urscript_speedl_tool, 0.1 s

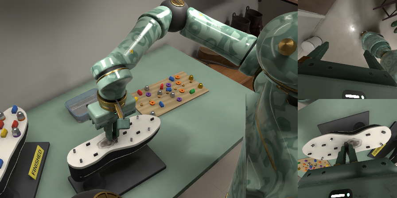R -85 601 548, -6 100 6, -81 -1 -59, 11. L 43 487 -128, 0 100 0, 23 0 97, 110. Base. Camera 787, 1 66 75, 100 -2 0

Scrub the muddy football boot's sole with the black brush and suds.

speedl(in_tool([-0.012, -0.018, 0.001, 0.00, 0.00, 0.00]), a=5) # right
rq_move(255) # right
speedl(in_tool([0.000, 0.000, 0.000, 0.00, 0.00, 0.00]), a=5) # left
rq_move(0) # left
set_base([0.000, 0.000, 0.00])
